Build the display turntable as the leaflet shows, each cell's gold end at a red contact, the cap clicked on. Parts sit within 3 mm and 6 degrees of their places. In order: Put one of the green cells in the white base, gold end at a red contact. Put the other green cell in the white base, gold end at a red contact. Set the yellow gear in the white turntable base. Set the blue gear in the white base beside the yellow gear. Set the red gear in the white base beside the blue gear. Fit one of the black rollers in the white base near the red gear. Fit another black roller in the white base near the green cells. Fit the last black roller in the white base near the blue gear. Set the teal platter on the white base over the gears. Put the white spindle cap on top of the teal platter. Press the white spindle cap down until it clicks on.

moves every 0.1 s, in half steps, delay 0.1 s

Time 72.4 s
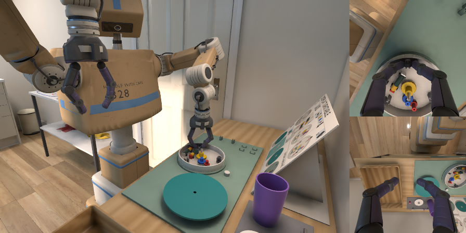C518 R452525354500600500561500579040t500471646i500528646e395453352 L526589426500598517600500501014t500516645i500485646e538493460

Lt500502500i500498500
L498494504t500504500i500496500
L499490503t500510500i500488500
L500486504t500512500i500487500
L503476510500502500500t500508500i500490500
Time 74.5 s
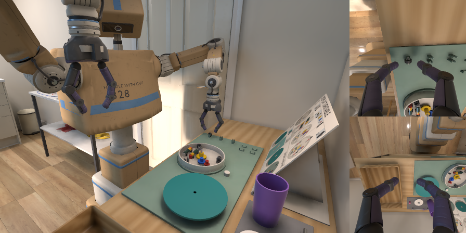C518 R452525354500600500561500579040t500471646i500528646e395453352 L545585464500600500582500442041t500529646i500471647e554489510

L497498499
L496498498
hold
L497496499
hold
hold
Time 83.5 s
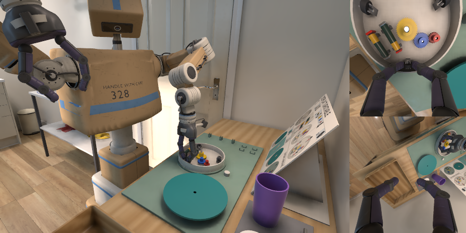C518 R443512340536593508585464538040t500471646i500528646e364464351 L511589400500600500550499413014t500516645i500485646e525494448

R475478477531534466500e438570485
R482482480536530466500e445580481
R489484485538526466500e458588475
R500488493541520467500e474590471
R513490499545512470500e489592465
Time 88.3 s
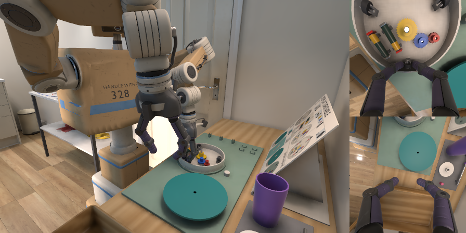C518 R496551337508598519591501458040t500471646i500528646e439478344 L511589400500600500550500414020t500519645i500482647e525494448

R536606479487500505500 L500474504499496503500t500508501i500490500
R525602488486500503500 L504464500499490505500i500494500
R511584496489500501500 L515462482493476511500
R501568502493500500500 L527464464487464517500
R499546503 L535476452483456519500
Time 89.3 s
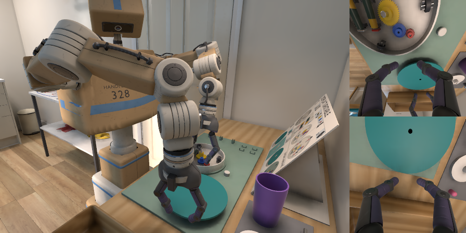C518 R503583332504600508591500458040t500471646i500528646e449496344 L522580383485595474588500452041t500529646i500472646e535499455

L513512479494490501500
L501512495
L498506504
R498496504
L499498503
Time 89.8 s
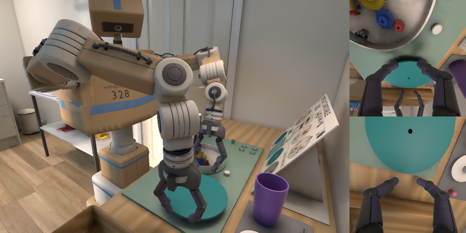C518 R503583332504600508591500458040t500471646i500528646e449496344 L525583378486594469591500458041t500529646i500472646e535502454

L499498503
hold
hold
hold
hold
R497496502
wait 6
R498504504 L499504503
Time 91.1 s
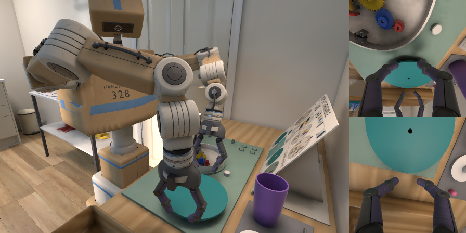C518 R503583331504600508591500458040t500471646i500528646e449496344 L525583378486594469591500458041t500529646i500472646e535502454

R499512505 L499512503
R499518505 L498518501
R500520507 L497520499
R501516509498502501500 L496516498
R501512509 L495512499
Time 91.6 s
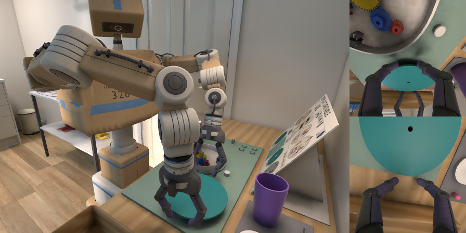C518 R504588332504600508590500457040t500471646i500528646e450499344 L525588377486594469591500458041t500529646i500472646e534505453

R501504509 L495506499
R501500509 L496500498
L497498499
hold
R498498504
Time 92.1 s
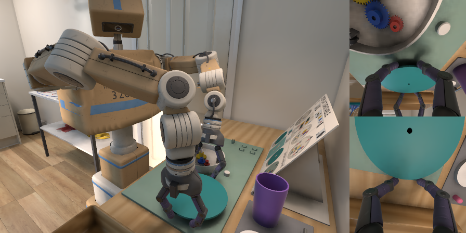C518 R504589333504600508590500457040t500471646i500528646e451500345 L524589376486594469591500458041t500529646i500472646e533506451

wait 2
R498496508 L498496501
R500496512 L496496498
R501498511 L494498494
R502498512 L494498494i500501500
L493496495498500501500
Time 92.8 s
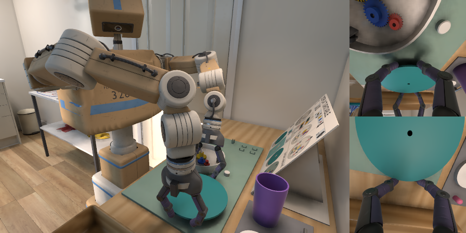C518 R504589334504600507590500457040t500471646i500528646e451500345 L524589376486594470591500458041t500529646i500471646e532506450

hold
Ri500499500 Li500501501
hold
R501496513502498499500 Lt500499500
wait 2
R502490512i500498500 L494490497
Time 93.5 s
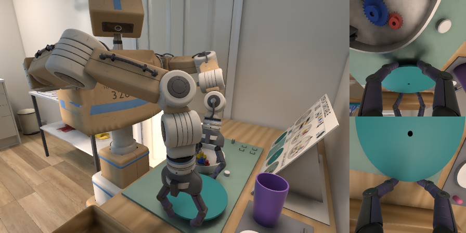C518 R504589334503600507590500457041t500471646i500529647e451500345 L524589376486594470591500458041t500529646i500472647e532506450

R503480514 L494480497
R505460520 L495460503
R506446531 L497446515i500502500
R510452559 L502450540
R516466585t500501500 L508466567
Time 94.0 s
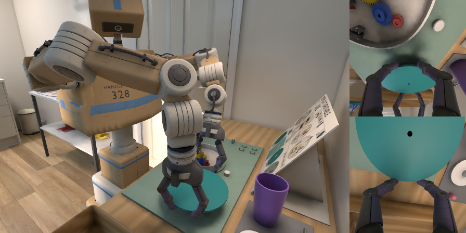C518 R505580338504600507590500457041t500471646i500528647e450494346 L525580380486594470591500458041t500529646i500472647e536500455

R522480598i500498500 L514480582
R524490602 L514488584
R522496603 L514494584
R521496601e530498540 L513494583i500502499
R521496601 L513494583
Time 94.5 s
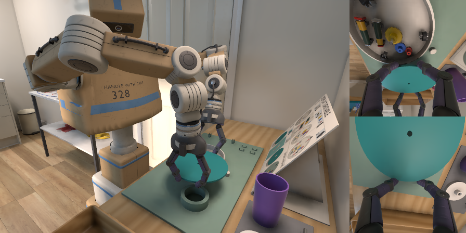C518 R511578361503600507590500457041t500471646i500528647e455492353 L530578403486594469591499458041t500529646i500472647e550499477

R520496599 L512494581e528498576
R520498599 L513496583t500498499e521496578
R520498599 L512498581
R517502590 L510502570
R514506573i500498499 L507504553
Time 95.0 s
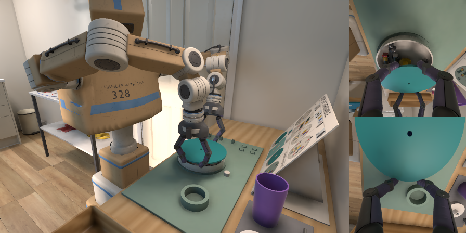C518 R515578382503600506590500457041t500471646i500528647e462493364 L534579424486594469591499458040t500529646i500472646e556499498

R509510548 L501510530
R503512526t500502499 L495512507t500495499i500508499
R501508513 L493506495t500490498i500515497
L493500492t500487497i500519495
Lt500489498i500515496
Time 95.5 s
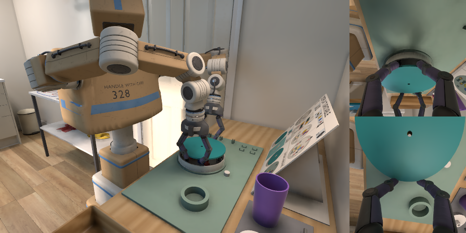C518 R517581389503600507590500457040t500471646i500528646e464496367 L536581430486594470591500458037t500527645i500474646e556501503

R500496512 Lt500493499i500509498
Lt500497499i500503499
Lt500499500i500501500
Lt500500499i500499501
Rt500502500 Lt500501500i500499501
Li500499500
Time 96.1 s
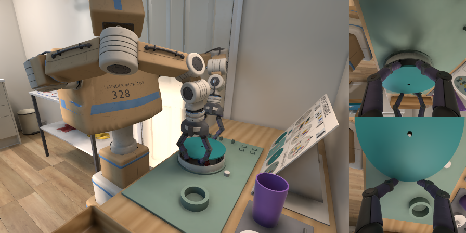C518 R517581389503600507590500457040t500471646i500528646e464496367 L536582430486594470591500458033t500526645i500476646e556501503

Li500499500
Li500498500
Ri500497500 Li500498501
Lt500501501
Li500498501
R499498510 L491496489
R498500508 L491498489
R500502507 L491500489t500501500
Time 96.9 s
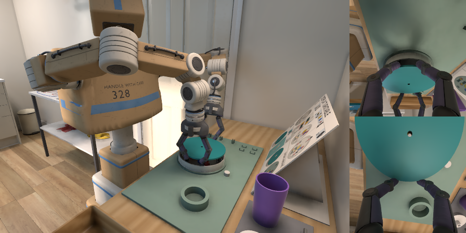C518 R516582388503600507590500457040t500471646i500528647e464496367 L536582430486594470591500458035t500527646i500475646e556501502

R501502509 L492502491
R500504512 L492502491
R500506512 L493504492
R500506512 L492504491
R501506509t500502500 L492504491
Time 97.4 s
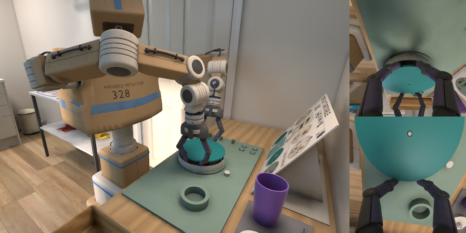C518 R516584388503600507590500457040t500471646i500528647e465497367 L536584430486594470591500458035t500527646i500475646e557502502

R501506509 L492504491
R500506512 L492504491
R500504512 L492504491
R501504511 L492504491
R501502511
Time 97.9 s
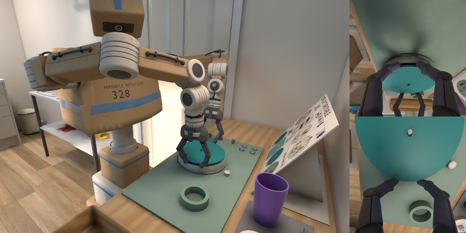C518 R516586388503600507590500457040t500471646i500528647e465499367 L536586430486594470591500458035t500527646i500475645e557504502

R496494500500500500500i500497499 L497496499500500500500
hold
hold
Rt500501500
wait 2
R493494492t500497500i500502500 L499498505i500498500
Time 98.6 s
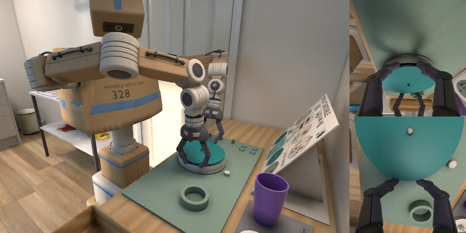C518 R516586388503600506590500457038t500472646i500527646e465499367 L536586430486594470591500458036t500528646i500474646e557503502

R489488485 L501494511t500502500i500497500
R488468484i500503500 L503482514t500503500i500496500
R490444487 L504468507502504499500t500503500
R478420485i500502500 L506468478507520496500
R461410476498500501500e465438476 L507476448514538492500
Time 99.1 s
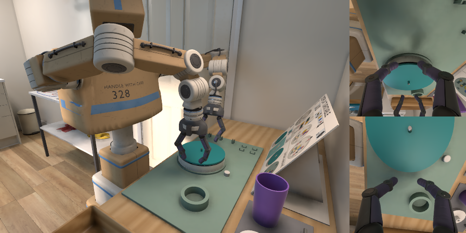C518 R513572384503600506590500457044t500469646i500530646e461492363 L538581429485595474586500449044t500531646i500470646e556500502

R432428454e445434453 L506482430518552487500i500499500
R407460438497500502500e430454430 L505488433516558484500
R394482432498500504500e422478420 L504494442515558482500
R391492431498500504500e416482426 L504496447514560480500
R396498435e415482440 L504496451510560478500
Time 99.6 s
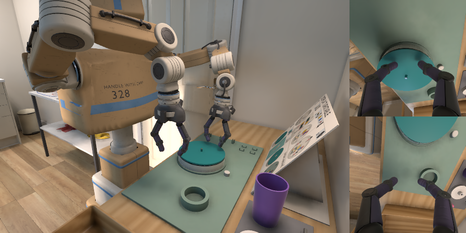C518 R491565369503600504590499457045t500469646i500530646e442480345 L540580415489599494553501415044t500531646i500470646e546492471

R403502440498500504500e417488448 L504496451508560477500
R422504452 L502498455505558476500
R441508465 L504498454502560476500
R466512480 L506498455502562476500
R485514495 L505498453499562475500
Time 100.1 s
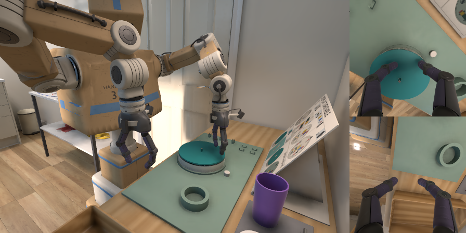C518 R473567357502600503590500457045t500469646i500530646e425480334 L542579401509600500499500400044t500531646i500470646e530490453

R497508502 L505500453496560477500
L506504450493558479500e481516479
L506508450491554480500e497530486
L505514453490548483500e503536489
R499498503 L504522467492534486500
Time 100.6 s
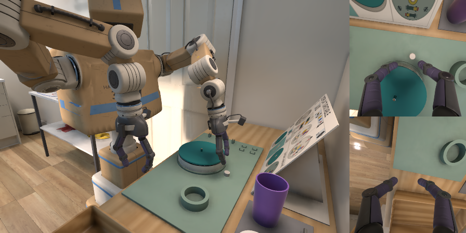C518 R473568357501600503590500457045t500469646i500530646e425481334 L544582387525596486450500413044t500531646i500470646e525494448

L501526486493520492500
L499522498
L500514504
L500506504
hold
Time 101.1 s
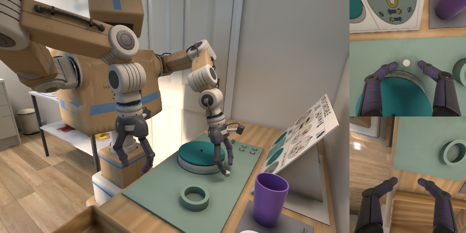C518 R473568357501600503590500457045t500469646i500530646e425481334 L544587385526595481443500418044t500531646i500470646e526497448

hold
hold
hold
R502498503
hold
hold
R499496503
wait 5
L500504504t500495500i500504500
L501514506
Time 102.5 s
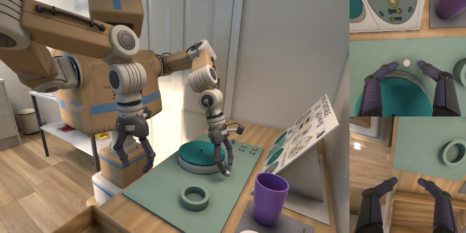C518 R473568357501600503590500457045t500469646i500530646e425481334 L544587385526595481443500418044t500531646i500470646e526497448

L501520506i500504500
L501520506t500495500i500504500
L500514504t500496500i500504500
L499508503t500496500i500504500
Lt500496500i500504500
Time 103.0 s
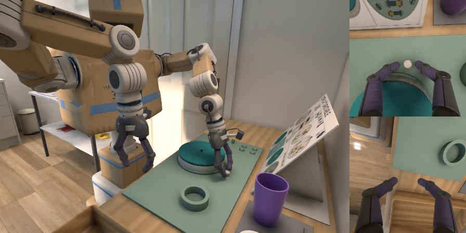C518 R473568357501600503590500457045t500469646i500530646e425481334 L545592385526595481443500418031t500523646i500476646e527500447

Lt500496500i500504500
Lt500496500i500504500
Lt500496500i500504500
Lt500496500i500504500
Lt500496500i500504500
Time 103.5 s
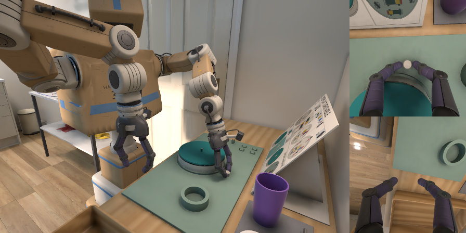C518 R473568357501600503590500457045t500469646i500530646e425481334 L545592385526595481443500418019t500517646i500481646e527501447

Lt500498500i500501500
Lt500495498i500507497
Lt500490496i500516494
Lt500486493i500522490
L499496503i500521491
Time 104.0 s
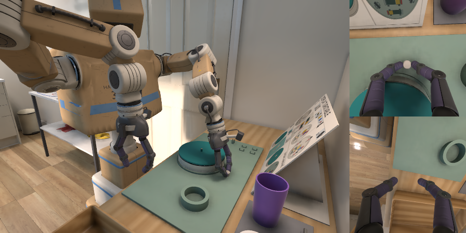C518 R473568357501600503590500457045t500469646i500530646e425481334 L545592385526595481443500418015t500515646i500483646e527501447

L499488503t500486494
L499474505
L499450505
L494430510
L472430539502500499500
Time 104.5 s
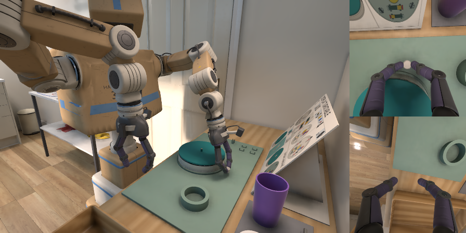C518 R473568357501600503590500457045t500469646i500530646e425481334 L545585385526595481443500418014t500514645i500484646e527494449

L447440569
L434462586
L431486588
L442502575
L455508558
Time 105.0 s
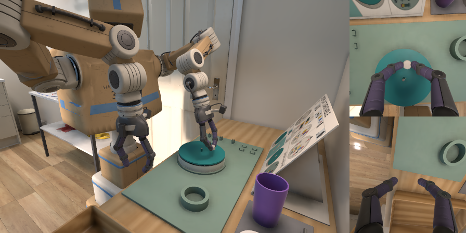C518 R473568357501600503590500457045t500469646i500530646e425481334 L529575405527594481442500418014t500514645i500484646e533483459

L473514536
L487518517
L497512506
hold
hold
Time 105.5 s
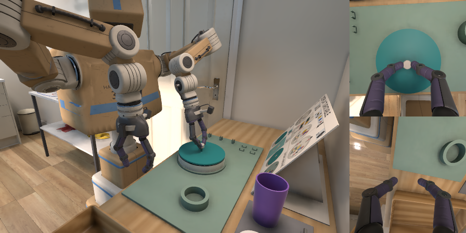C518 R473568357501600503590500457045t500469646i500530646e425481334 L526579409527595482443500418014t500514645i500484646e534485459

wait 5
L498500501
L497502499
L498504501
L499504503
L499506503
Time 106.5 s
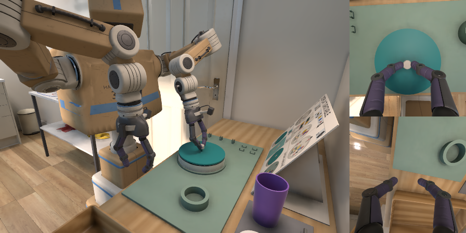C518 R473568357501600503590500457045t500469646i500530646e425481334 L525580409527595482443500418014t500514645i500484646e533486458

L499506503
L499504503
L499504503
L499506503
hold
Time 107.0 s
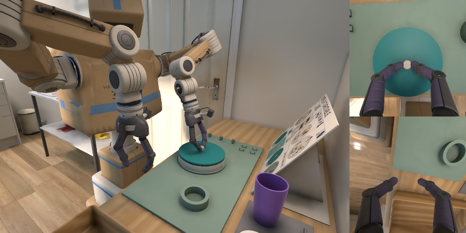C518 R473568357501600503590500457045t500469646i500530646e425481334 L525582409527595482443500418014t500514645i500484646e534487458

hold
hold
Lt500493497i500511496
L499496503501500502500t500499500i500501500
L499496503502500503500t500502500i500498500
L501494502503500505500t500504500i500496500
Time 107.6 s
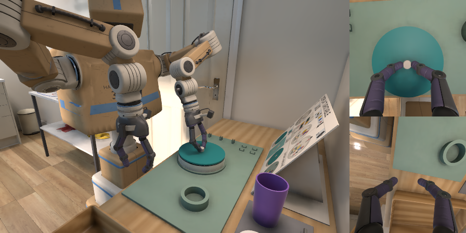C518 R473568357501600503590500457045t500469646i500530646e425481334 L525582409525595483442500418018t500516646i500482646e534487458

L502490503507500512500
L504486502514500520500
L504484502517500525500t500503500
L503486501518500527500t500503500
L503488501515500522500i500499501
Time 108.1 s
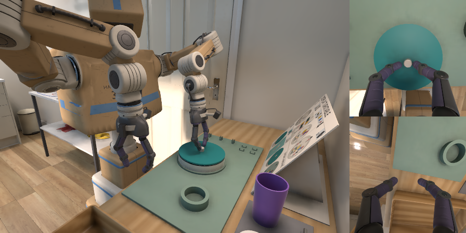C518 R473568357501600503590500457045t500469646i500530646e425481334 L526579409508600494442500418025t500520645i500479646e536487460

L501488502511500515500t500502501
L502490503505500509500
L500494504503500505500
hold
hold
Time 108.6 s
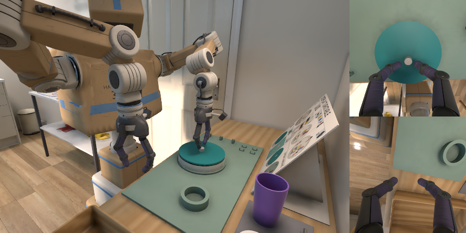C518 R473568357501600503590500457045t500469646i500530646e425481334 L526578409500600500442500418028t500522646i500478647e535488459

hold
Lt500494500i500505500
L499500503
Lt500494500i500505500
L499500503t500494500i500506500
Lt500494500i500505500
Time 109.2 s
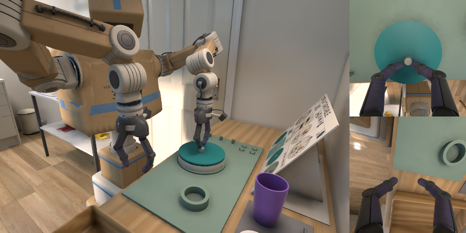C518 R473568357501600503590500457045t500469646i500530646e425481334 L526578409500600500442500418015t500516646i500484647e535488459

L499500503t500494500i500506500
Lt500494500i500506500
L499500503t500494500i500506500
L499504503t500495500i500506500
L499508503i500506500
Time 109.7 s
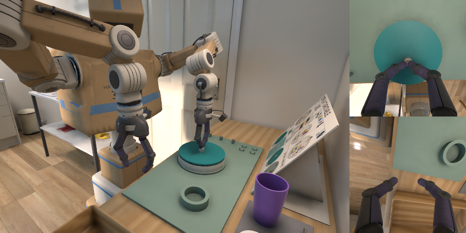C518 R473568357501600503590500457045t500469646i500530646e425481334 L526579409500600500442500418000t500507647i500490647e535488459

L499512503t500495498i500508497
R501498502 L499518503t500494497i500510496
L499522503i500509495
L499526503
L500526504
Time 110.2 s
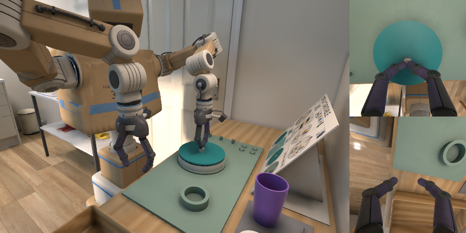C518 R473568357501600503590500457045t500469646i500530646e426481334 L526579409500600500442500418001t500506646i500489646e535489459

hold
hold
L501514506i500511497
L501504506t500501499i500506498
L500496504t500510500i500495500
L500490504t500516500i500488500
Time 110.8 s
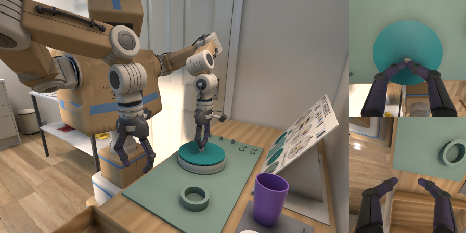C518 R473568357501600503590500457045t500469646i500530646e426481334 L526579409500600500442500418001t500508645i500490645e535489459

L498488504t500516501i500486501
hold
hold
L499500503t500501500
L499508503
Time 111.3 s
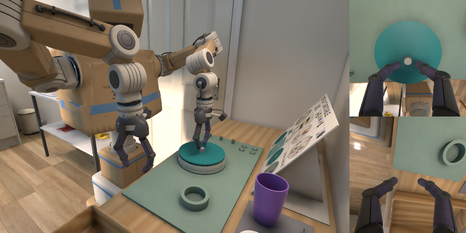C518 R473568357501600503590500457045t500469646i500530646e425481334 L526578409500600500442500418031t500524646i500477646e535488459

L499514503
L498516501
L498514501
hold
L499500503
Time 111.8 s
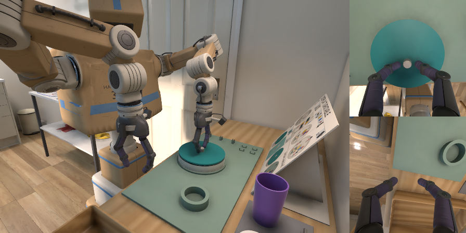C518 R473568357501600503590500457045t500469646i500530646e425481334 L526582409500600500442500418031t500524646i500477647e535490458

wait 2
Lt500495500i500505500
hold
Lt500495500
Lt500495500i500505500
Lt500495500i500505500
